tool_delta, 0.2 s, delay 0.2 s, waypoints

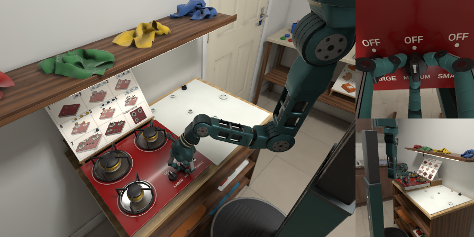R -19 751 523, -2 100 0, 99 2 16, 27, tips 0 -21 150, 20 11 150, -18 11 150. Base. Camera 834, -4 67 74, 100 6 0

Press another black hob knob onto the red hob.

R500500500497499501486t500527485i464479474m534482476 B500500501
